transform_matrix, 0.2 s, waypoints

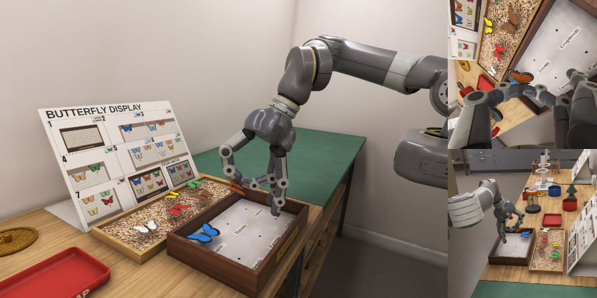R 429 354 933, 32 32 -89, -74 -50 -45, 0, tips 0 -10 158, 30 95 176, 0 7 160, -30 95 176. Base. Camera 132 819 1156, 57 -78 -26, -80 -60 5
matrix: 0.586 -0.743 0.324 0.429 -0.807 -0.497 0.321 0.354 -0.077 -0.449 -0.890 0.933; gripper: 0.000; thumb: 0.000 -0.010 0.158; index: 0.030 0.095 0.176; middle: 0.000 0.007 0.160; ring: -0.030 0.095 0.176
base: 0.000 0.000 0.000

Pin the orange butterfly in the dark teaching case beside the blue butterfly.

matrix: 0.435 -0.852 0.291 0.439 -0.890 -0.358 0.282 0.355 -0.136 -0.382 -0.914 0.930; thumb: 0.000 -0.004 0.154; middle: 0.000 -0.004 0.154; ring: -0.030 0.094 0.176
